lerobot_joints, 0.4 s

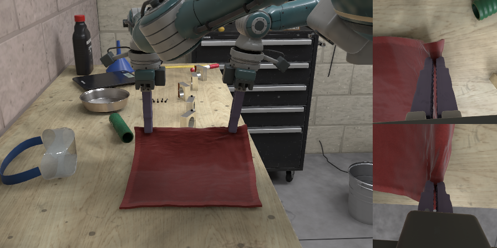R joints 66 -13 -93 61 66 -73 15, 316 114 976, 6 13 -99, 87 -49 -1, 3. L joints 52 36 -51 64 57 -88 -101, 408 280 976, 0 0 -100, 88 -48 0, 4. Torso joints 719. Camera -359 603 1322, 81 -44 -38, -48 -88 -1
{"right_j1.pos": 65.9, "right_j2.pos": -12.8, "right_j3.pos": -92.6, "right_j4.pos": 60.9, "right_j5.pos": 66.4, "right_j6.pos": -73.2, "right_j7.pos": 15.4, "right_grip.pos": 4, "left_j1.pos": 51.7, "left_j2.pos": 36.5, "left_j3.pos": -50.8, "left_j4.pos": 63.9, "left_j5.pos": 57.4, "left_j6.pos": -88.0, "left_j7.pos": -101.5, "left_grip.pos": 4, "t1.pos": 719.1}

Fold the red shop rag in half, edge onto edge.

{"right_j1.pos": 73.0, "right_j2.pos": -16.4, "right_j3.pos": -87.0, "right_j4.pos": 51.7, "right_j5.pos": 73.2, "right_j6.pos": -82.6, "right_j7.pos": 7.2, "right_grip.pos": 0, "left_j1.pos": 60.3, "left_j2.pos": 32.5, "left_j3.pos": -50.6, "left_j4.pos": 59.6, "left_j5.pos": 57.7, "left_j6.pos": -94.9, "left_j7.pos": -101.9, "left_grip.pos": 1, "t1.pos": 719.1}
